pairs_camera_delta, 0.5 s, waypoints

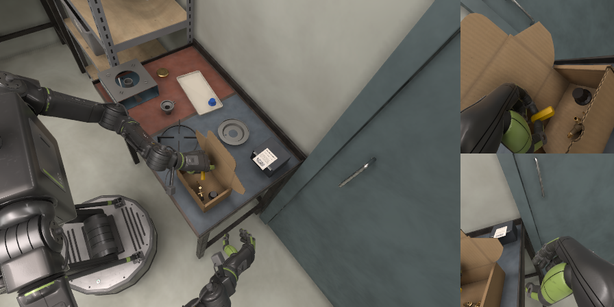R 14 259 846, -25 -37 90, 97 -14 22, 34, tips 15 23 124, 21 71 125, 4 71 125, -12 72 122, -28 74 109. L -102 67 1015, 9 29 95, -98 19 3, 4, tips 18 -33 106, 18 -59 107, 6 -45 62, -10 -43 56, -22 -42 51. Base. Camera 997, 13 -48 -87

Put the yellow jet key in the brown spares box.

R: position x=+0 y=+0 z=+0 grip=-1 thumb thumb_x=+0 thumb_y=+0 thumb_z=+0 index index_x=+0 index_y=+0 index_z=+0 middle middle_x=+0 middle_y=+0 middle_z=+0 ring ring_x=+0 ring_y=+0 ring_z=+0 little little_x=+0 little_y=+0 little_z=+0 | L: position x=-7 y=+26 z=+45 rotation rx=+0.0 ry=+0.2 rz=-0.1 grip=-4 thumb thumb_x=+1 thumb_y=-6 thumb_z=-3 index index_x=+1 index_y=+5 index_z=-2 middle middle_x=+0 middle_y=+0 middle_z=+0 ring ring_x=+0 ring_y=+1 ring_z=+0 little little_x=+0 little_y=+0 little_z=+0 | base forward=+0 left=+0 turn_left=+0.0
